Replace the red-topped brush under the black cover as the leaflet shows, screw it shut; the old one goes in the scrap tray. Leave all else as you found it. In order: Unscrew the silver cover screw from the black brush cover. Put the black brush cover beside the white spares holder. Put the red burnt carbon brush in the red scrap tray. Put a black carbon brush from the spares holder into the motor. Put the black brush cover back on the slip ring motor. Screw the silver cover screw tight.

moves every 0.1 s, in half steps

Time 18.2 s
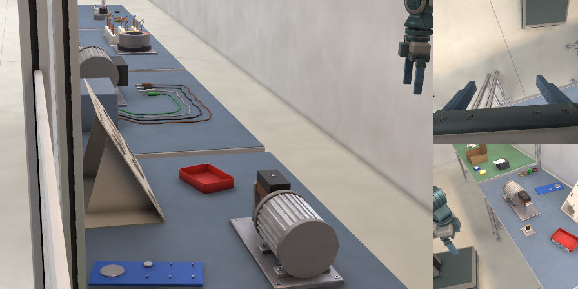C518 R639616726501600500496500400110e694539660

hold
B504500501
B514500503
B527500507
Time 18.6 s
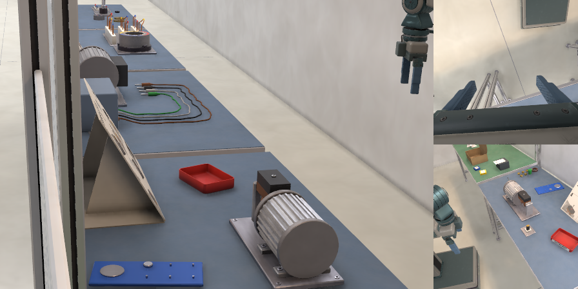C518 R636615726500600500496500400110e692539660

B540500511
B550501514
B558501515
B562501516
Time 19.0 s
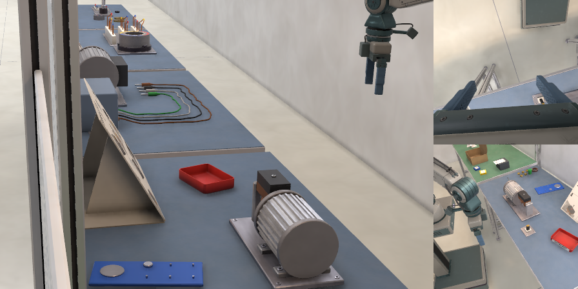C518 R608615722500600500500500400110e670539659

B562501515
B559501515
B553501513
B544501510
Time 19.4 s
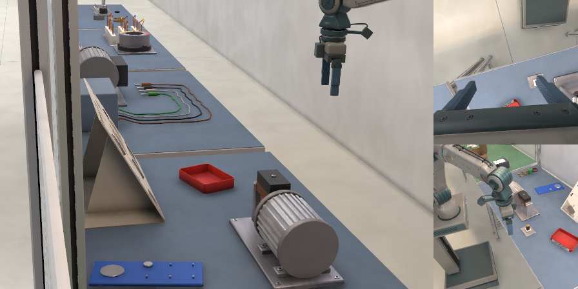C518 R579616717501600500505500400110e642539657

B533500507
B520500503
hold
hold
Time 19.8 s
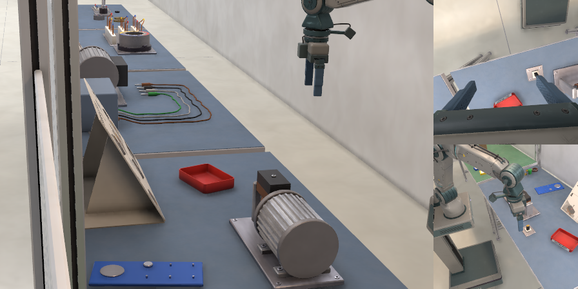C518 R570616715501600500506500400110e632539655

hold
hold
hold
hold
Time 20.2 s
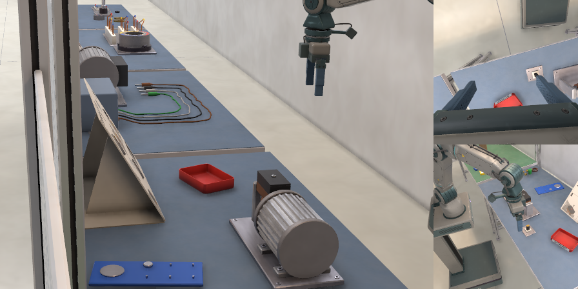C518 R571616715501600500506500400110e632539655

R492502475500516500460
R482506448500530500460
R477506435500540500460
R478506439500546500490
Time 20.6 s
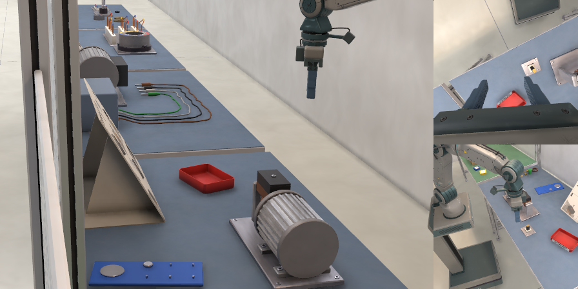C518 R567617705500600500482501402064e632537650

R478508441500552500500
R476508438500558500500
R477506436500562500500
R479506437498564500500
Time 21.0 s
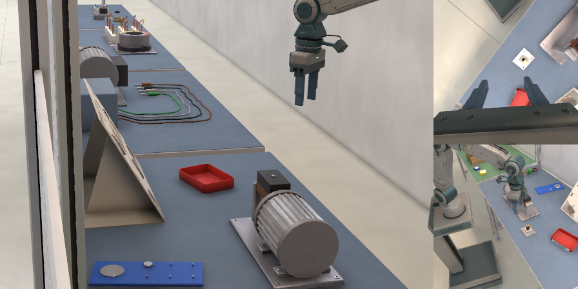C518 R562618692501600501442501419064e630535643

R478508439498568500500
R478508439500570500500
R477506436500572500500
R479506437500574500500
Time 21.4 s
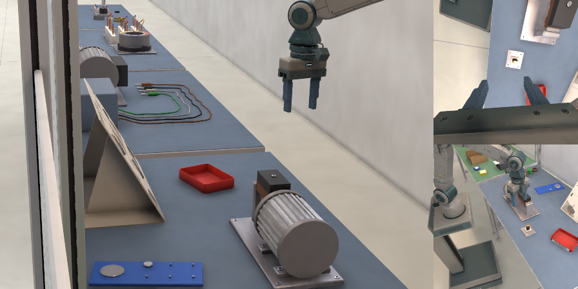C518 R558620680501600500412501453064e629533637

R478508439500576500500
R478508439500576502500
R477508436500576502500
R478510439498574500500
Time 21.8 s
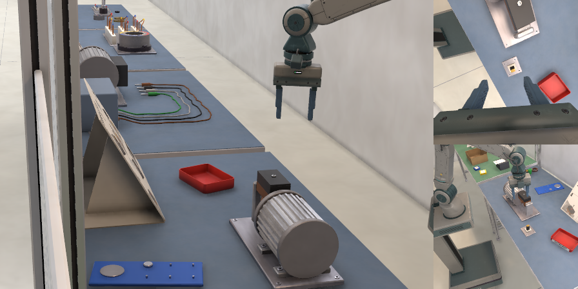C518 R552622665500600500401500515064e627533631

R478514439498572500500
R478516441500570500500
R480518441500568500500
R480520441500566500500e487504484
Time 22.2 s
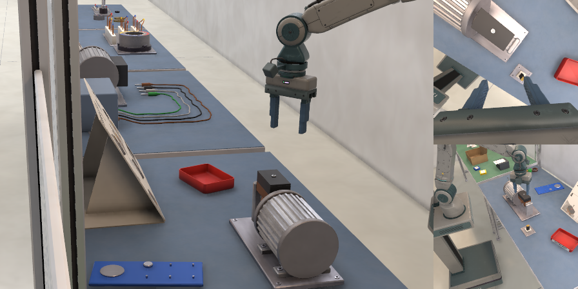C518 R547626652500600500422500563064e624533626

R480522441500562500500
R480524441500558500500
R479526443500554500500
R479528445500550500500
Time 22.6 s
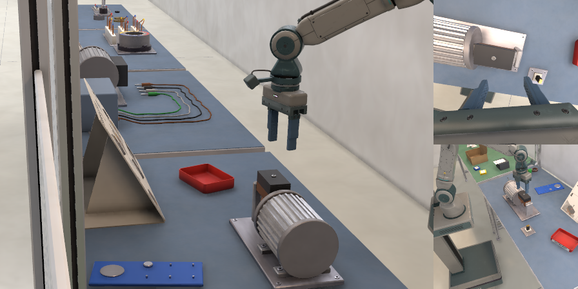C518 R542631640500600500455500589064e620535622

R482530448498542500500
R483528452500534502500
R489518470500520502500
hold
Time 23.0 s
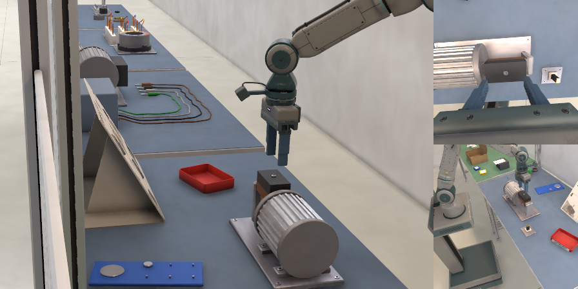C518 R539636631500600500474500597064e616537618

hold
R501498502500500500500
hold
R500504500500500500460
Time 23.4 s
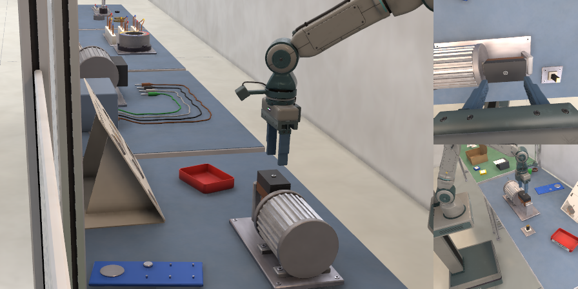C518 R540636632500600500475500597062e616537618

R496524499500500500460
R495542497500500500475
R495542497
R498532500
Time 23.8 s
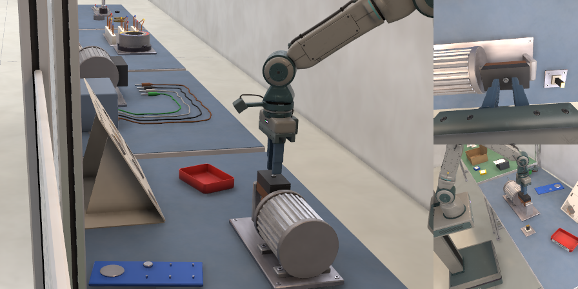C518 R538643631500600500475500597022e613539618

R500524500
R500518500
R500510500
hold
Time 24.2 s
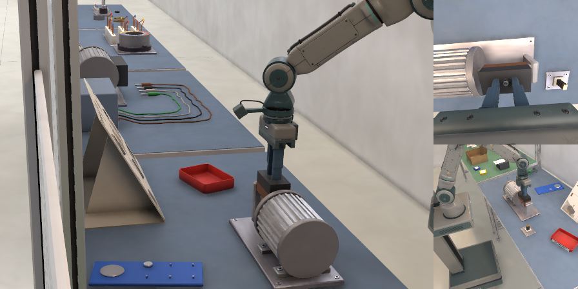C518 R539646631500600500475500597022e611540618

hold
R500502500500500500478
R500498500500492500500
R500496500500452500500
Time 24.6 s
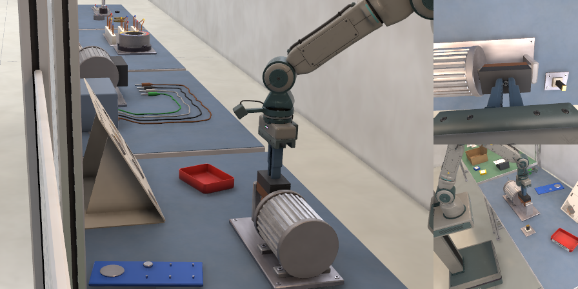C518 R539646631500600500468500595010e611540618

R500496500500408500500
R500496500500388500500
R500496500500384500500e504498532
R500496500500384500500
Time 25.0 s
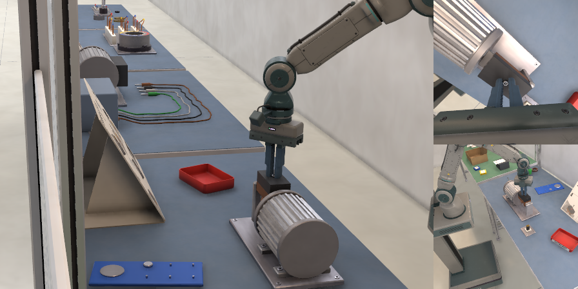C518 R538646631500600500409500540010e612540623

R500496498500384500500
R500496498500384500500
R500496498500384500500
R500496498498384500500
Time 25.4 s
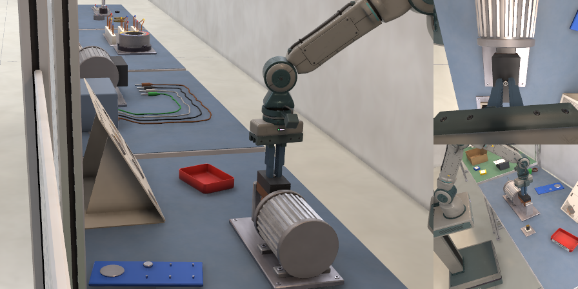C518 R538646631500600501410500456010e613540628

R502496500498384500500e505504536
R502496500500384502500
R502496500500384502500
R502496500500384500500
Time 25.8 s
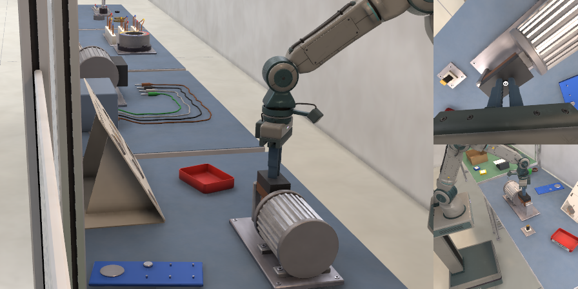C518 R538646631499600500476500403010e613541635

R502496500500384500500
R502496500500384500500e502510535
R502496500502384500500
R502496500502384500500
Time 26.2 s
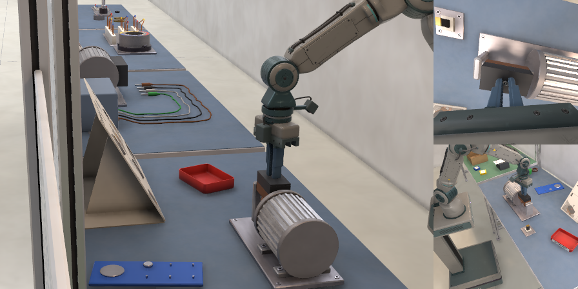C518 R538646631500600500559500419010e614543642

R502498500500384500500
R502498500500384500500e502516544
R502498500500384500500
R502498500500384500500
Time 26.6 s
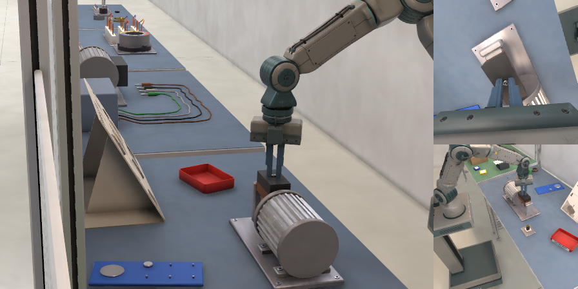C518 R538645631500600500600500494010e614546651

R502498500500384500500
R502498500500384502500
R502498500498384501500
R502498500500384500500e497532547
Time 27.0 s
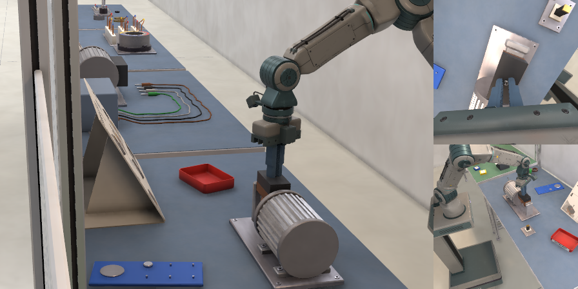C518 R538645631500600500569500573010e613551659

R502498500500392500500
R502498500500432500500
hold
hold
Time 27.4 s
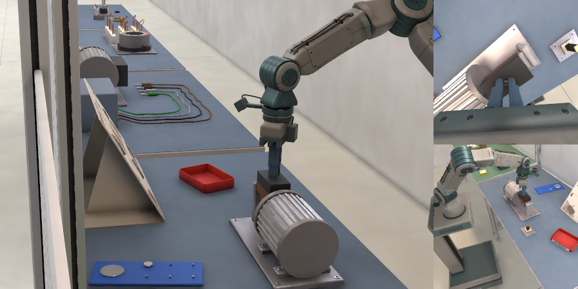C518 R538645631500600500534500594010e613555665

R502498500500500500500
hold
R502498500500500500510
hold
hold
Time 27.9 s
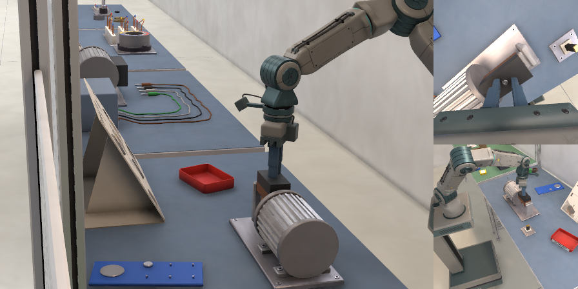C518 R539645631500600500534500594020e613555665

hold
R500500500500508500500
R500500500500548500500
R500500500498590500500
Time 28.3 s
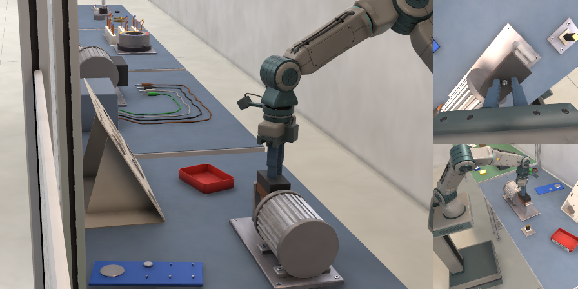C518 R539645631500600500556500583020e613554663

R500500498498610500500
R500500500500614498500
R500500500500614498500e499478463
R498498500500614500500
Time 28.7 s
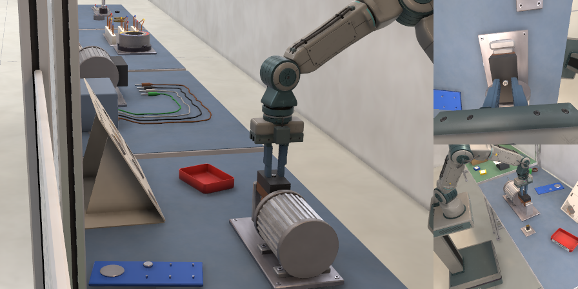C518 R539645631500600500599500513020e614548654

R500498500500614500500
R500500498500614498500
R500500500500614498500
R500500502500612500500
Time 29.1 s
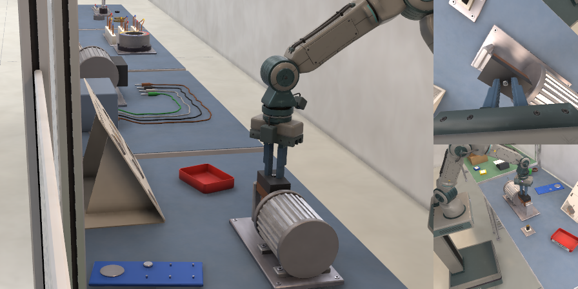C518 R538645631500600500575500433020e614544645

R500500500500612500500e501490471
R500500498500614500500
R500500500500614500500
R500498500500614500500
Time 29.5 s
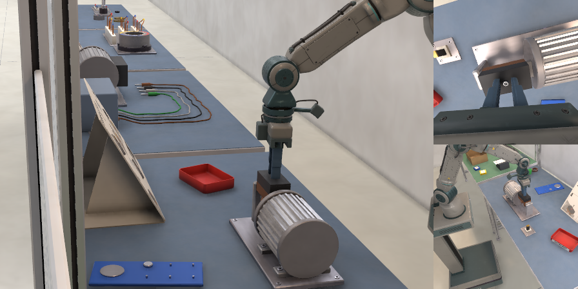C518 R539645631500600500509500400020e614541638

R500498500498614500500
R498500500498614500500
R500500500500614498500
R500500500500612498500e498498477
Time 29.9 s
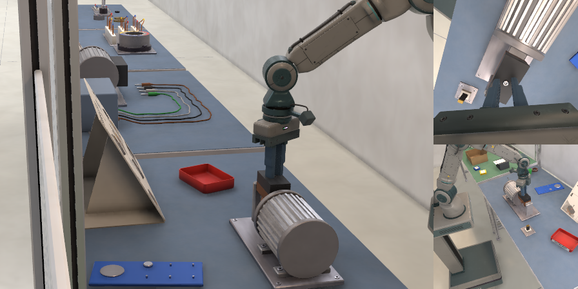C518 R538645631500600500423500436020e613540631

R500500500500612500500
R500500500500614500500
R500500498500614500500
R500500500500614500500
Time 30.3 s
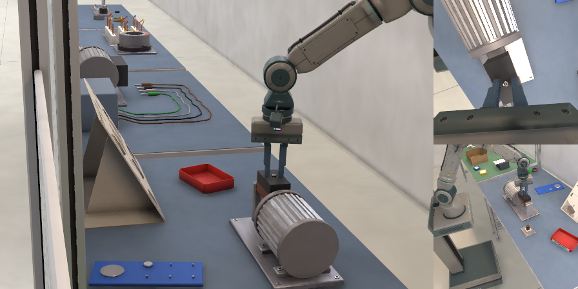C518 R538645631500600500401500515020e612540626

R501500502500614500500
R500500500500614500500e499498481
R500500498500612500500
R500500500498606500500
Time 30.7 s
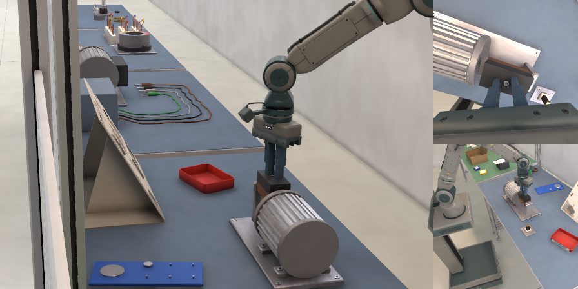C518 R539645631500600500446500584020e612539621

R500500500500566500500
R500500500500524500500
hold
hold
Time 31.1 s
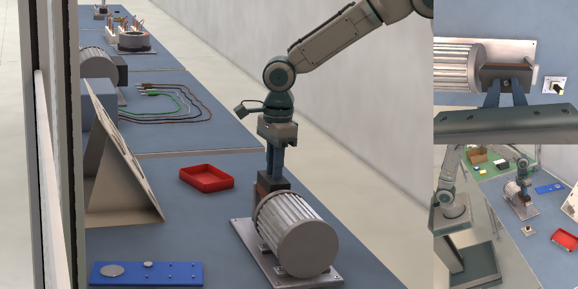C518 R539645631500600500464500593020e612539619

R500500500500498500480
hold
hold
hold
R500500500500474500500
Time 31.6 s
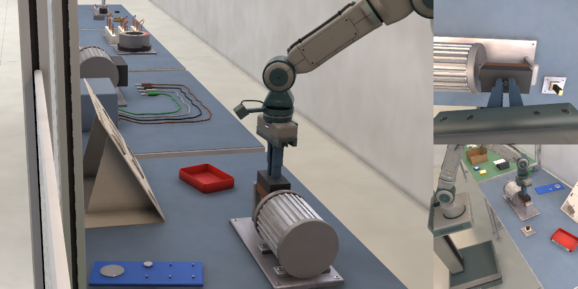C518 R538645631500600500464500593010e612539619

R500500500500430500500
R500500500500398500500
R500500500502388500500
R500500500500386502500
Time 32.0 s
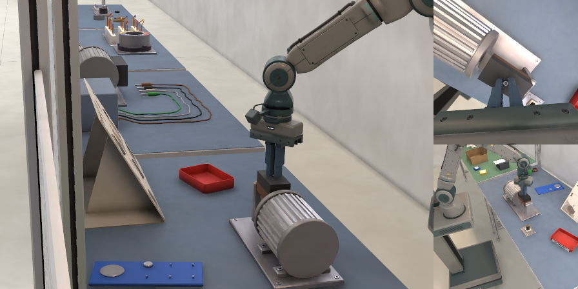C518 R538645631500600500414500551010e612539622

R500500500500386502500
R500500500500386500500e502502532
R500500498500386500500
R500500498500386500500
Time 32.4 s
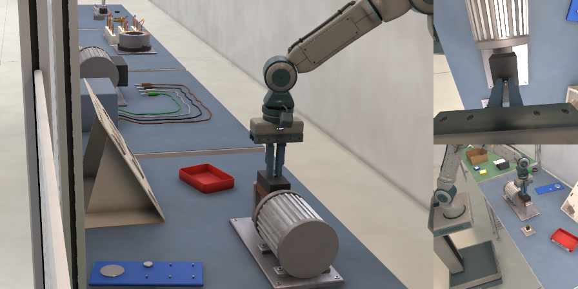C518 R538645631500600500405500468010e613540629

R500500498500386500500
R500500498500386500500
R500500500500386500500
R500500500500386500500e503508536
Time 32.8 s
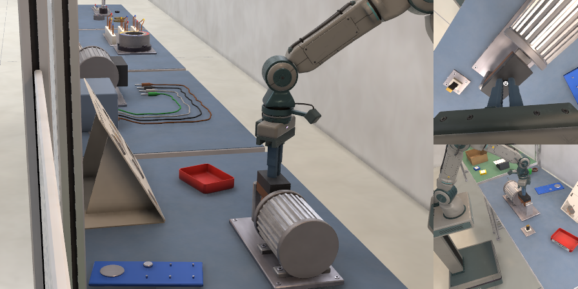C518 R538645631500600500462500407010e613541634

R500500500500386500500
R500500500500386500500
R500500500500388500500
R500500500500388502500
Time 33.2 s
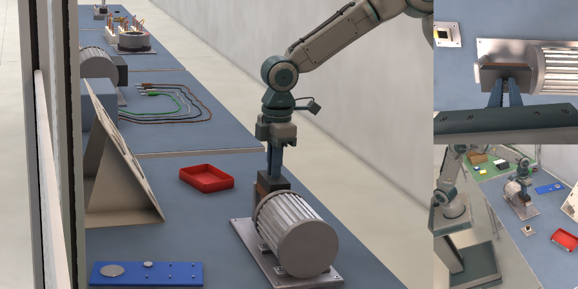C518 R538645631500600500535500406010e613543641

R500500500500386502500e502512540
R500500500500386500500
R500500500500386500500
R500500500500386500500
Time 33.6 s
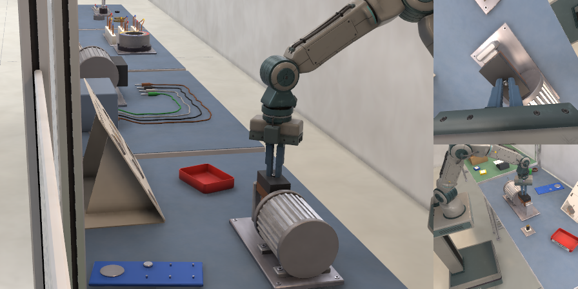C518 R538645631500600500594500465009e614546649

R500500500500386500500
R500500500500386502500e499524545
R500500500500386502500
R500500500498388500500
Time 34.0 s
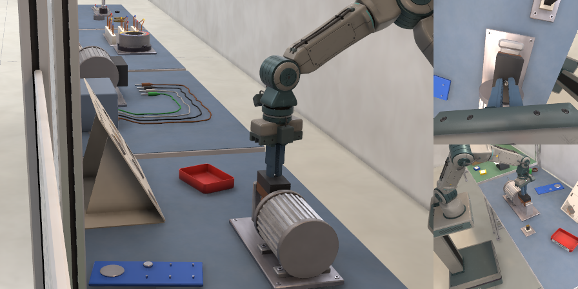C518 R538645631500600500582500557009e613550658

R500500500500388500500
R500500500500412502500
R500500500500456502500
hold
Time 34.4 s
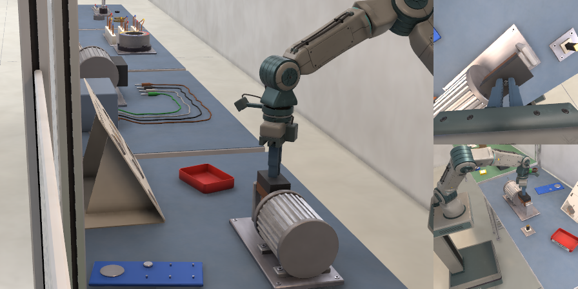C518 R538645631500600500534500594009e613555664

hold
R500500500498502500510
hold
R500500500500500500500
